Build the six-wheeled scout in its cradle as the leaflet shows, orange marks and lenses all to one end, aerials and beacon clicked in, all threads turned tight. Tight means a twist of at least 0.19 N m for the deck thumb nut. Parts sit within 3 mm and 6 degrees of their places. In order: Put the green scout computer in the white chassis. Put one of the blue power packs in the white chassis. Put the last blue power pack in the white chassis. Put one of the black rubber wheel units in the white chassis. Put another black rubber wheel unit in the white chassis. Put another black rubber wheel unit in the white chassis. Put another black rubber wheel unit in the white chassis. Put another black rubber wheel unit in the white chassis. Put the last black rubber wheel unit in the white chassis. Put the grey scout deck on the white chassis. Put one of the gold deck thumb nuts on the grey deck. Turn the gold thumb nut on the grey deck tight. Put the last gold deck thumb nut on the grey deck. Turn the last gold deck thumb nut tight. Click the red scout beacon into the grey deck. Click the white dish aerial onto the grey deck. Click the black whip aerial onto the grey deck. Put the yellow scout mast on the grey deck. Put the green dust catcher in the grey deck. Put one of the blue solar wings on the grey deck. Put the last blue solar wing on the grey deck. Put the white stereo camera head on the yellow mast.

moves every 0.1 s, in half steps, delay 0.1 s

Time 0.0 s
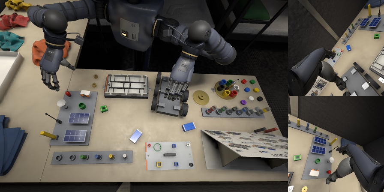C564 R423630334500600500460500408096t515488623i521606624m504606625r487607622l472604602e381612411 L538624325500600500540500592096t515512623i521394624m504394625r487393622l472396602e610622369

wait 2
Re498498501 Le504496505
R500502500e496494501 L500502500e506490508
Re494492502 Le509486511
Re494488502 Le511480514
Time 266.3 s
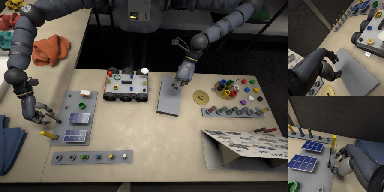C564 R397669301545589492482500402015t515525624i515568625m507543574r490540566l479539559e377610406 L555654348499600500542500591033t515477624i524430625m506430625r490460566l479461560e631587414

R520536497
R516532497t500503500i500497500
R513524500t500504500i500496500e505502493
R507514499
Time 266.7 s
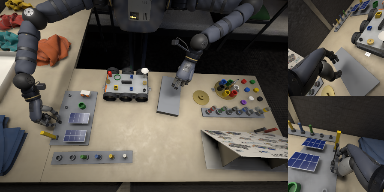C564 R400677300545589492482500402012t515527624i515566625m507543574r490540566l479539559e378612405 L555654348499600500542500591033t515477624i524430625m506430625r490460566l479461560e631587414

R504506499498500501500t500503500i500496500
Rt500503500i500496500
Rt500503500
Rt500503500i500496500
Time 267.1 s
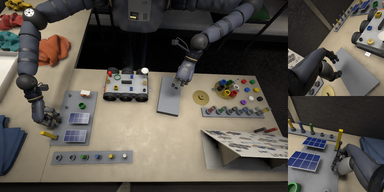C564 R401677300545589491482499402006t515531624i516562625m507543574r490540566l479539559e379612404 L555654348499600500542500591033t515477624i524430625m506430625r490460566l479461560e631587414

Rt500503500i500496500
Rt500503500i501495500
Rt500502499i500497499
Rt500508498i501492497m500500498r500500498l500501499
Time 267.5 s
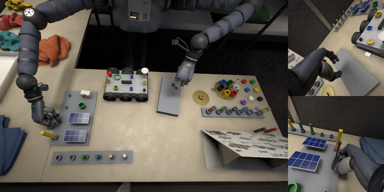C564 R401677300545589491482499402004t515532624i516559626m507543574r490540566l479539559e379612404 L555654348499600500542500591033t515477624i524430625m506430625r490460566l479461560e631587414

Rt501514496i502487495m500500497r500500497l501500497
R498498501t502515495i503486495m500500497
R500492500t502516495i503486495m500500497r500500497l501500497
R500484500t502515495i502485495m500500497r500500497
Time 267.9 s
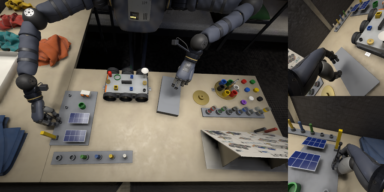C564 R401677300545589491482499402002t515534624i517558625m507543571r490540563l479539556e378611405 L555654348499600500542500591033t515477624i524430625m506430625r490460566l479461560e631587414

R500478500m500500497l500500498
R501476502m500500497r500500497l500500498
R501482502
Rm500500497r500500497l500501498
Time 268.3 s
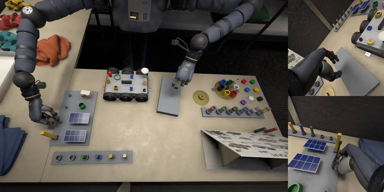C564 R401672300545589491482499402002t515534624i516558626m507544567r491540559l479539554e378610405 L555654348499600500542500591033t515477624i524430625m506430625r490460566l479461560e631587414

hold
Rm500500497r499501498
R503498500l500501499
R515480506
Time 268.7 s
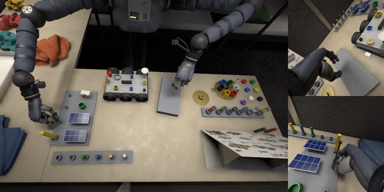C564 R401672300545589492482500402002t515534624i516558626m507544564r490541557l479540552e378609405 L555654348499600500542500591033t515477624i524430625m506430625r490460566l479461560e631587414

R531460513m500501498r500501499l500501499
R561450525
R591454537
R608462545r500502499l500501499e492464512 Le500502500
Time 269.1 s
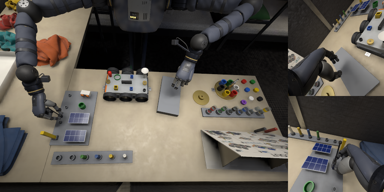C564 R414663305544589491482499402003t515534624i516558626m507545563r490541557l478541551e375603409 L555654348499600500542500591033t515477624i524430625m506430625r490460566l479461560e631587414

R613468545e498468504
R615474544
R616480545
R616482545499500498500
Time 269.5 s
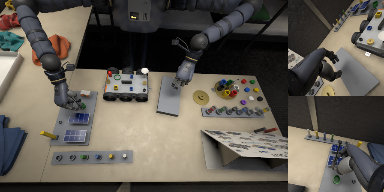C564 R439657315544589491482499402003t515534624i516558626m507545563r490543556l478542550e375599408 L555654348499600500542500591033t515477624i524430625m506430625r490460566l479461560e631587414

R614486547
R614488547e527494460
R617490547e537494450
R617492547e545498444
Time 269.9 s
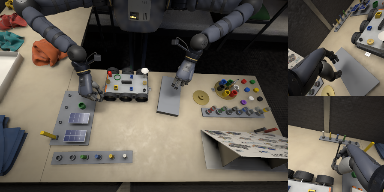C564 R464654325544589490482498402003t515534624i516558626m507545563r490543556l478542550e381598400 L555654348499600500542500591033t515477624i524430625m506430625r490460566l479461560e631587414

R616496545e554500439
R616498545e566504435
R614500547e576508434
R612504546e582504436
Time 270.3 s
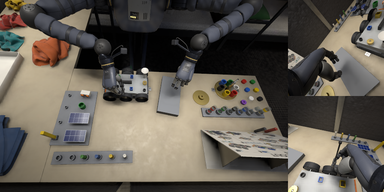C564 R490654335545589491482499402003t515534624i516558626m507545563r490543556l478542550e395599386 L555654348499600500542500591033t515477624i524430625m506430625r490460566l479461560e631587414

R603508543
R587510535
R565514527498500501500
R542516517
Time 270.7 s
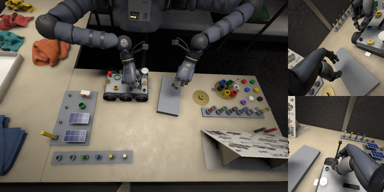C564 R509656343544589490482498402003t515534624i516558626m507545563r490543556l478542550e412602375 L555654348499600500542500591033t515477624i524430625m506430625r490460566l479461560e631587414

R522516508
R508510504e512502496
Re502496499
R498500501
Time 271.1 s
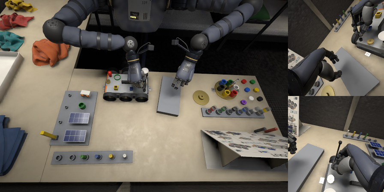C564 R512658344544589490482498402003t515534624i516558626m507545563r490543556l478542550e416603374 L555654348499600500542500591033t515477624i524430625m506430625r490460566l479461560e631587414

hold
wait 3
R500506500
R500512500499500498500
R500514500
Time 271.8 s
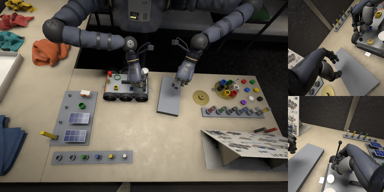C564 R512659344544589490482498402003t515534624i516558626m507545563r490543556l478542550e415603374 L555654348499600500542500591033t515477624i524430625m506430625r490460566l479461560e631587414

R500514500t503515495
R498512501
R498510501
R500510500
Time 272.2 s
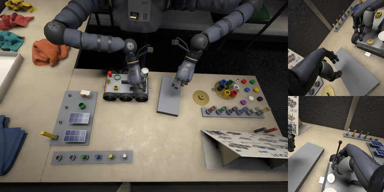C564 R512662344545589490482497402003t516534624i516558626m507545563r490543556l478542550e415606374 L555654348499600500542500591033t515477624i524430625m506430625r490460566l479461560e631587414

R500510500
R500506500
hold
hold
